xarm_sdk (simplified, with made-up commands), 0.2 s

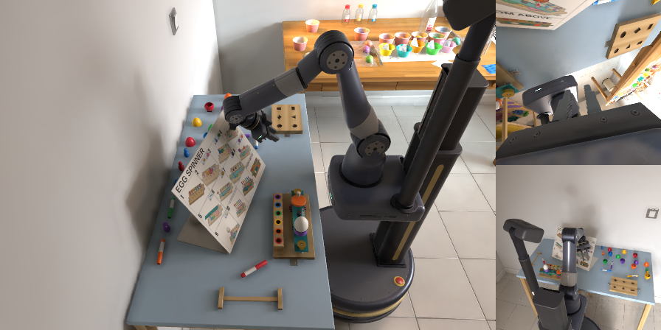R 391 -33 176, -57 -35 -75, 23 -94 26, 25. Base. Camera 395 920 957, 7 -71 -70, -100 -6 -5
arm.set_servo_cartesian([391.4, -33.1, 176.3, 160.9, 37.8, 2.1])
arm.set_gripper_position(194)
base.move(0.0, 0.0, 0.0)

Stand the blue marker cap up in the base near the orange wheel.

arm.set_servo_cartesian([403.6, -71.2, 175.2, 163.4, 35.7, -11.5])
base.move(-0.1, 0.2, 0.0)
